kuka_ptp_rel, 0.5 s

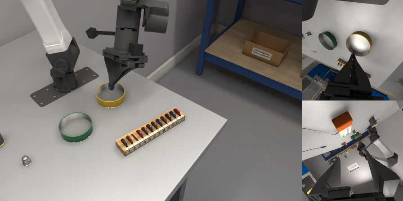R joints 18 -1 130 25 21 -42, 285 -73 98, -13 94 -33, -94 -1 35, 75. L joints -43 -14 131 68 63 -48, 201 368 65, 24 -39 -89, 11 92 -38, 3. Camera 677 36 550, -50 51 -70, 70 71 2

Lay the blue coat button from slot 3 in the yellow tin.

L: PTP_REL {A1 -0.79, A2 0.13, A3 1.04, A4 -0.83, A5 -0.22, A6 -1.08}
L: GRIP(0.0)
